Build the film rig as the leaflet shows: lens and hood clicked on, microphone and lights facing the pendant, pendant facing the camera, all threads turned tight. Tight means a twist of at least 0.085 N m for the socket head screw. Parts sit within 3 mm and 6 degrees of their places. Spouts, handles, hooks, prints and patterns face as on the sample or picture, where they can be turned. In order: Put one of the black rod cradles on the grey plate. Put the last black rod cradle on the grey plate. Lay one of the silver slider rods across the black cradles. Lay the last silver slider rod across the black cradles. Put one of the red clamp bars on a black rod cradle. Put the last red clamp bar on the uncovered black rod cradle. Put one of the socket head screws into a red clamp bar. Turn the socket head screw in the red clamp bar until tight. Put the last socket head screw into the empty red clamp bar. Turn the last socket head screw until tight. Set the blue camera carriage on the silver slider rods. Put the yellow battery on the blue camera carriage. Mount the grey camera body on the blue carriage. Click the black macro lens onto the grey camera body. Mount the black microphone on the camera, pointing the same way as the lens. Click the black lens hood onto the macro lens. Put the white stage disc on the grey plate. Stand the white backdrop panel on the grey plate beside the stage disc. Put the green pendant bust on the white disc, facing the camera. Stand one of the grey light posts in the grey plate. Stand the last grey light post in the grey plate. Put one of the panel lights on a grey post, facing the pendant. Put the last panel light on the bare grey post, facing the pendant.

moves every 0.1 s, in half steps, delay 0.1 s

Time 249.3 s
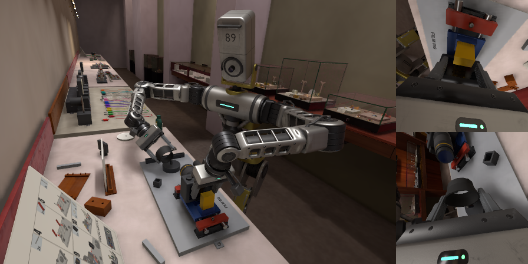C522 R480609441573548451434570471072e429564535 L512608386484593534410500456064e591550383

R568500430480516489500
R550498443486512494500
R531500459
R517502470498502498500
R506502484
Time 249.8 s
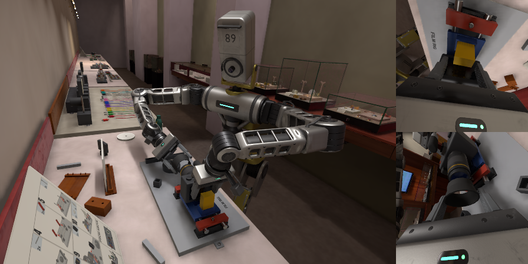C522 R494608426570536438436570469072e429569523 L512608386484593534410500456064e591551384

hold
hold
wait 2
R500500494 L498500504
R502500488 L496500508500498500500
R506498484
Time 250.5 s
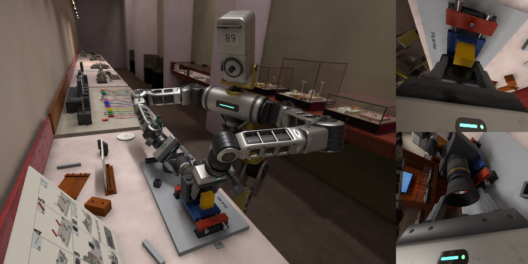C522 R495609424570535438437571469072e429570522 L512608387484593534410500456064e591551383

R508498484
R506500488
R504500490
R502500494
hold
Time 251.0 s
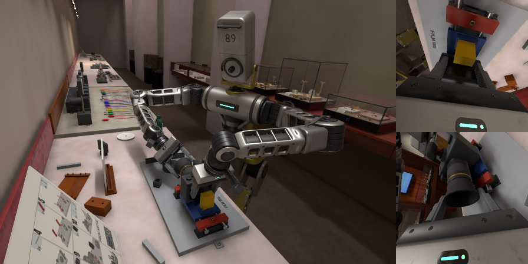C522 R497608421570536438437571468072e430570518 L512608387484593533411500455064e591551384

hold
R502500496 L496500508
R504500492 L494500514
L494500516
R504500492
hold
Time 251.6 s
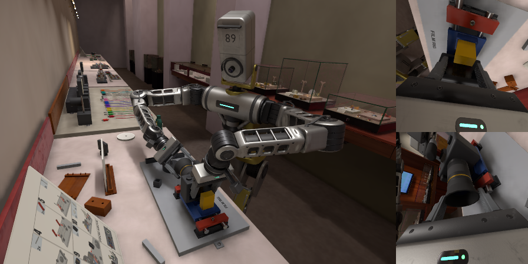C522 R497609420570536439437571468072e430570518 L512608387484593532411500455064e591550384

hold
R504500494 L496500508
R502500498 L498500504
R502500500 L500502498
R500500502500502500500 L502502494
hold
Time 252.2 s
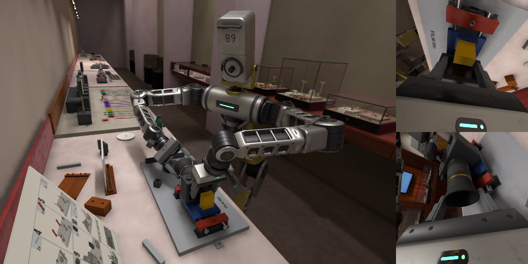C522 R497609421570535438437571469072e430570518 L512608387484593533411500455064e591551383

hold
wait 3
L502488496
R500500500500500500516 L504474490
L508454484
R498500502 L513442480
